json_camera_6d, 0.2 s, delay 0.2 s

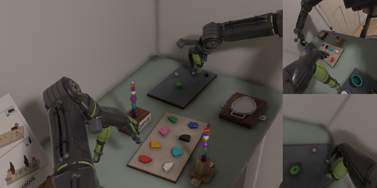R 200 -87 1435, 2 82 57, -21 -55 81, 13, tips 18 27 106, 17 67 107, 6 44 74, -10 40 66, -21 39 59. L -60 135 947, 5 82 57, -83 35 -44, 96, tips 15 12 123, 21 -106 124, 4 -106 125, -13 -107 122, -28 -104 102. Base. Camera 789, -3 -82 -57
{"right": {"position": [0.200, -0.087, 1.435], "rotation": [-0.977, 0.138, -0.162, -0.212, -0.549, 0.809], "gripper": 0.013, "thumb": [0.018, 0.027, 0.106], "index": [0.017, 0.067, 0.107], "middle": [0.006, 0.044, 0.074], "ring": [-0.010, 0.040, 0.066], "little": [-0.021, 0.039, 0.059]}, "left": {"position": [-0.060, 0.135, 0.947], "rotation": [0.560, 0.446, -0.699, -0.827, 0.352, -0.438], "gripper": 0.096, "thumb": [0.015, 0.012, 0.123], "index": [0.021, -0.106, 0.124], "middle": [0.004, -0.106, 0.125], "ring": [-0.013, -0.107, 0.122], "little": [-0.028, -0.104, 0.102]}, "base": [0.000, 0.000, 0.000]}

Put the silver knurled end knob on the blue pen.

{"right": {"position": [0.200, -0.074, 1.446], "rotation": [-0.977, 0.138, -0.162, -0.212, -0.549, 0.809], "gripper": 0.013, "thumb": [0.018, 0.027, 0.106], "index": [0.017, 0.067, 0.108], "middle": [0.006, 0.044, 0.074], "ring": [-0.010, 0.040, 0.066], "little": [-0.021, 0.039, 0.059]}, "left": {"position": [-0.060, 0.135, 0.947], "rotation": [0.560, 0.446, -0.698, -0.827, 0.352, -0.438], "gripper": 0.096, "thumb": [0.015, 0.012, 0.123], "index": [0.021, -0.106, 0.124], "middle": [0.004, -0.106, 0.125], "ring": [-0.013, -0.107, 0.122], "little": [-0.028, -0.104, 0.102]}, "base": [0.000, 0.000, 0.000]}
